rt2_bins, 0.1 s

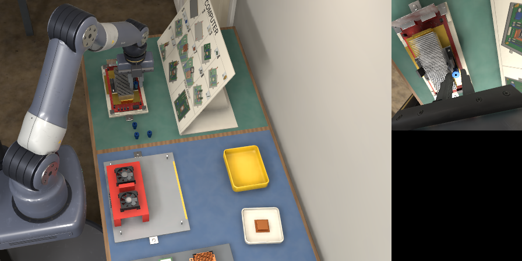R 380 368 878, 0 0 -100, 100 -3 0, 20. Base. Camera 236 -845 2269, 17 57 -80, 98 -21 6

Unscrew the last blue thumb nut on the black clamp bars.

0 127 128 128 128 128 82 209 128 128 128
